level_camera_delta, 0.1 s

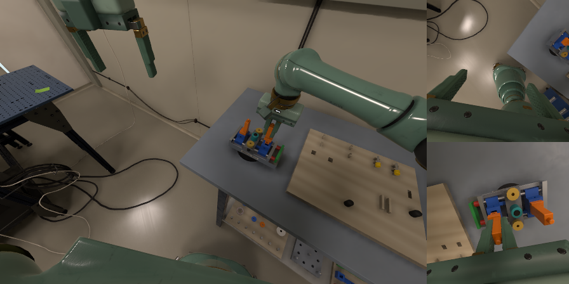R 185 378 341, 0 100 0, -84 0 55, 13. L -186 155 323, 0 100 0, 98 0 -19, 110. Base. Camera 513, 0 78 62, 100 0 0

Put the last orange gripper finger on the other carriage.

R500507500500500500487 L500500500 B500500500
